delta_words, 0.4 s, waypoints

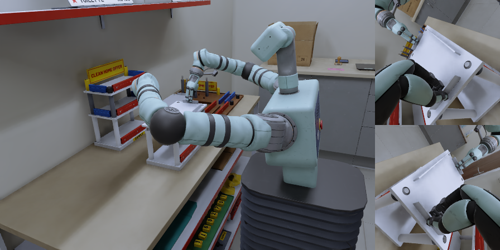R -7 426 1255, -18 98 10, -43 1 -90, 0, tips 13 33 104, 18 42 105, 5 43 105. L -128 430 1005, -17 98 9, -44 1 -90, 0, tips 13 -34 104, 18 -43 106, 4 -44 105. Base. Camera 1507, -2 40 91, 100 5 0

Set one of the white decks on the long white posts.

R down 9 tipaway 0t504532481i497475485m499491495 L down 9 tipaway 0t505465478i498522488m501515491 B500500500
